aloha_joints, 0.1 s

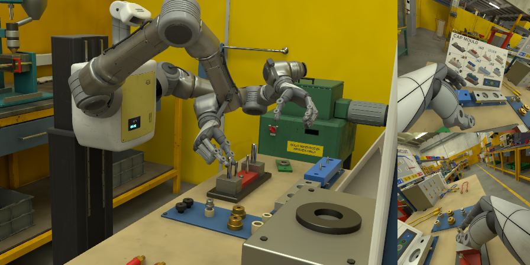R joints 122 39 -122 120 -99 100 45, 536 -233 94, 77 -27 -57, -34 -94 -1, 2, tips 16 36 134, 17 61 136, 7 49 67, -11 47 60. L joints 58 50 -29 104 -107 59 -108, 635 39 174, -2 -79 -61, -100 2 0, 71, tips 12 -7 134, 25 -94 136, 7 -95 135, -11 -95 131. Torso joints 566. Base. Camera 964 -1408 484, -39 89 -24, 91 41 3
[1.006, 0.877, -0.512, 1.807, -1.871, 1.031, -1.893, 0.68, 0.012, -0.007, 0.134, 0.025, -0.094, 0.136, 0.007, -0.095, 0.135, -0.011, -0.095, 0.131, 2.137, 0.679, -2.127, 2.102, -1.724, 1.740, 0.779, 0.02, 0.016, 0.036, 0.134, 0.017, 0.061, 0.136, 0.007, 0.049, 0.067, -0.011, 0.047, 0.060, 0.566, 0.000, 0.000, 0.000]

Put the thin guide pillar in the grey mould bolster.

[1.115, 0.784, -0.615, 1.727, -1.965, 1.089, -1.886, 0.68, 0.012, -0.007, 0.134, 0.025, -0.094, 0.136, 0.007, -0.095, 0.135, -0.011, -0.095, 0.131, 2.142, 0.684, -2.125, 2.103, -1.721, 1.740, 0.773, 0.02, 0.016, 0.037, 0.134, 0.017, 0.061, 0.136, 0.007, 0.049, 0.068, -0.011, 0.047, 0.060, 0.566, 0.000, 0.000, 0.000]
